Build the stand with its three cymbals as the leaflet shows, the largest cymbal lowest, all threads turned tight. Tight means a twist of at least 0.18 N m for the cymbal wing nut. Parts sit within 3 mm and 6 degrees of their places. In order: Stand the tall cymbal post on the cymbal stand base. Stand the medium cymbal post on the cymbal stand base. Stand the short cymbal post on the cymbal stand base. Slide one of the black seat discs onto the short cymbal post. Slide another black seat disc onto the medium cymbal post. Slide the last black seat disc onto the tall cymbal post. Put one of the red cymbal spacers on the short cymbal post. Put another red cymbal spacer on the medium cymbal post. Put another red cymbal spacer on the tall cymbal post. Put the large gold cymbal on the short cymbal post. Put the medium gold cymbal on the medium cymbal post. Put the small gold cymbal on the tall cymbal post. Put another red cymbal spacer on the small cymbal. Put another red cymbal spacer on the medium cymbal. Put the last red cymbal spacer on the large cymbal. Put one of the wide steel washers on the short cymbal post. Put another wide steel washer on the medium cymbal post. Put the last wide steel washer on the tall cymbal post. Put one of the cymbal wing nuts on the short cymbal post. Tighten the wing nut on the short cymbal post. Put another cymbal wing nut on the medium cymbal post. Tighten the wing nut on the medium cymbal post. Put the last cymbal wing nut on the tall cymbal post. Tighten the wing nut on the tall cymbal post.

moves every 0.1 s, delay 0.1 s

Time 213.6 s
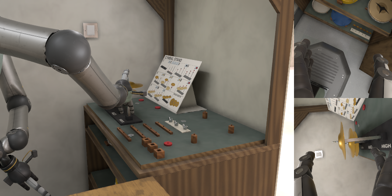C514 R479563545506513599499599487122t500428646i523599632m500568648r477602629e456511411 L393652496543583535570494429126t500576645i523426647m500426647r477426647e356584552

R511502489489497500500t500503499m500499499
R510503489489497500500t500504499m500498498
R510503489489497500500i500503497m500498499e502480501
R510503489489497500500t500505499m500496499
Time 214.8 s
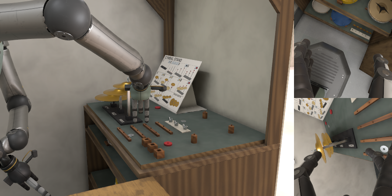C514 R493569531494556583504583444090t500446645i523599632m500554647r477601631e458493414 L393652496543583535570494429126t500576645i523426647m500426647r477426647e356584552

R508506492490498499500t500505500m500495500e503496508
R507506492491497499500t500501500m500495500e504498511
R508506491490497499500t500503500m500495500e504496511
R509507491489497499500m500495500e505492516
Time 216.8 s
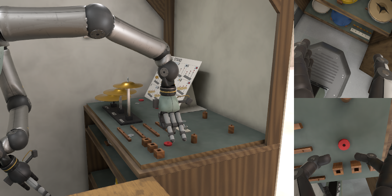C514 R519596507500600500533500406043t500467630i523600631m500528630r477601631e463496463 L393652496543583535570494429126t500576645i523426647m500426647r477426647e356584551

R499501500t500501499i500501499m500498499r500501499
R499509500i500501499m500501500r500502498
R500518500t500501500m500499500r500502498
R501522499t500502500i500499501m500496499r500499500e499523509
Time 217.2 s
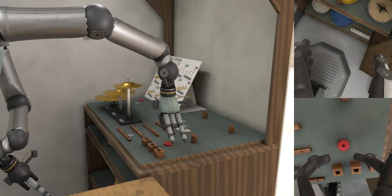C514 R519599506500600500533500406042t500467629i523601631m500528630r477600631e463499464 L393652496543583535570494429126t500576645i523426647m500426647r477426647e356584551

R500522499i500502498m500501500r500504497e499524509
R499517499r500503498
R499511500r500503498
R498506500i500503497r500503497
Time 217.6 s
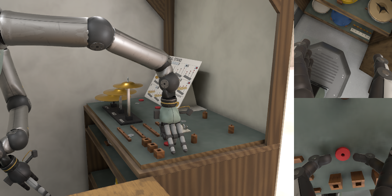C514 R520608506500600500533500405041t500469629i523600631m500528630r477601631e462506466 L393652496543583535570494429126t500576645i523426647m500426647r477426647e356584552

hold
hold
Rt500503500i500502498m500499501r500502498
Rt500506500m500495501
Rm500495500
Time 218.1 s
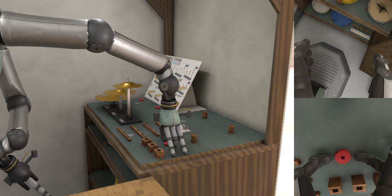C514 R520609506500600500533500406040t500470629i523600632m500528631r477600632e462506466 L393652496543583535570494429126t500576645i523426647m500426647r477426647e356584551

Rm500495500
Rt500503500m500495500
Rm500495500
Rt500503500m500495500
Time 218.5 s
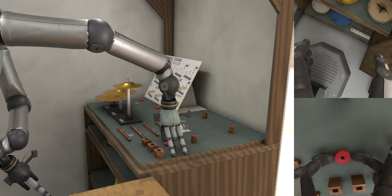C514 R520609506500600500533500405030t500475629i523600632m500522631r477600632e462506466 L393652496543583535570494429126t500576645i523426647m500426647r477426647e356584551

Rt500499499m500499499
Rt500501499i500502498m500497498r500502498
Rt500502498i500498501m500495497r500498501
Ri500496503r500496503
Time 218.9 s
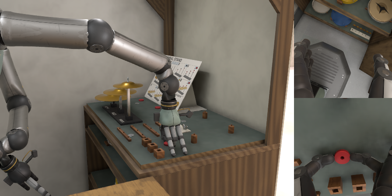C514 R520609506500600500533500405028t500475629i523599632m500520630r477599632e462506466 L393652496543583535570494429126t500576645i523426647m500426647r477426647e356584551

Rt500504499i500495504m500495499r500495504
Ri500496503r500496503
Ri500496503r500496503
Rm500495498
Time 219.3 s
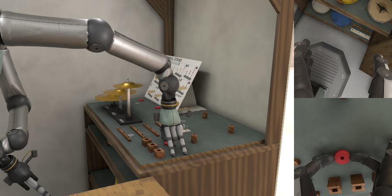C514 R520608506501600499532499405026t500475629i523595636m500520630r477595636e462506467 L393652496543583535570494429126t500576645i523426647m500426647r477426647e356584551

R497500502
R497495502
R498489502
R498482501
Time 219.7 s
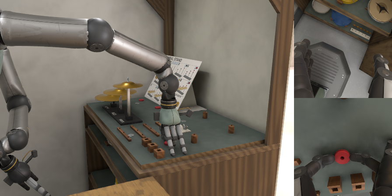C514 R520607506501600499533499406026t500475629i523591639m500519630r477591639e462505466 L393652496543583535570494429126t500576645i523426647m500426647r477426647e356584552

R496475499500501500500
R489469497500505500500
R480468495500510501500
R473468493501513500500
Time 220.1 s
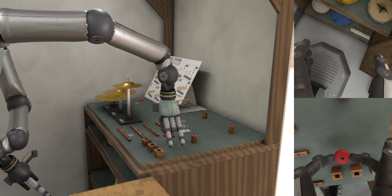C514 R517597505500600500528500404026t500475629i523589640m500519630r477589640e464496458 L393652496543583535570494429126t500576645i523426647m500426647r477426647e356584552

R470471492500515500500
R473476493500513500500
R478482495500510501500
R487490497500506501500
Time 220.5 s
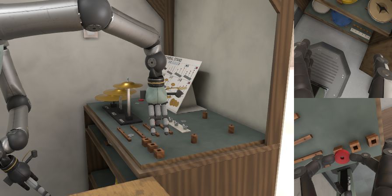C514 R506585502501600500508500400026t500475629i523589640m500519630r477589640e464489444 L393652496543583535570494429126t500576645i523426647m500426647r477426647e356584552

hold
hold
hold
hold
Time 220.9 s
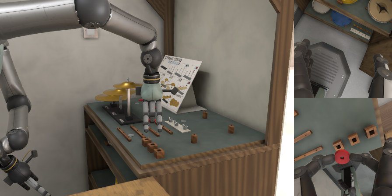C514 R504584501500600500505500400026t500475629i523589640m500519630r477589640e464489443 L393652496543583535570494429126t500576645i523426647m500426647r477426647e356584552

hold
hold
R498499501
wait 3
B502502501
B508508504
B517516508
